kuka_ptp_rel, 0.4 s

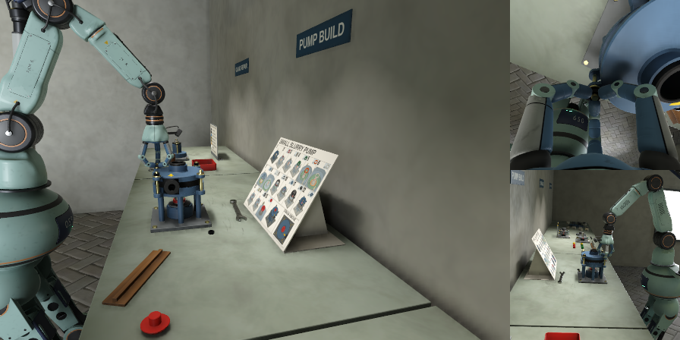R joints -6 11 123 0 41 99, 383 38 1023, 0 0 -100, -5 -100 0, 12, tips 0 -14 131, 11 8 132, -13 6 132. Torso joints 312. Base. Camera 412 -1109 1258, 27 94 -22, 96 -27 1

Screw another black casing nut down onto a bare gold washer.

PTP_REL {A1 -0.01, A2 0.02, A3 -0.03, A4 -0.05, A5 0.03, A6 12.81}
GRIP(9.7)
SET_middle({middle_x 0.0, middle_y 1.0, middle_z 0.0})
